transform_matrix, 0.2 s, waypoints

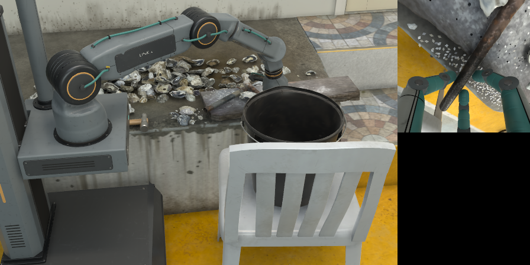R 702 320 461, 17 9 -98, 91 37 19, 30, tips 0 -22 147, 20 12 147, -20 12 146. Camera 294 -1275 1526, 6 81 -58, 100 -9 -2
matrix: -0.383 0.908 0.169 0.702 0.924 0.373 0.090 0.320 0.018 0.191 -0.981 0.461; gripper: 0.030; thumb: 0.000 -0.022 0.147; index: 0.020 0.012 0.147; middle: -0.020 0.012 0.146

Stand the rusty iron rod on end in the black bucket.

matrix: -0.383 0.908 0.170 0.702 0.924 0.373 0.090 0.320 0.018 0.191 -0.981 0.461; gripper: 0.025; index: 0.016 0.009 0.147; middle: -0.016 0.009 0.146
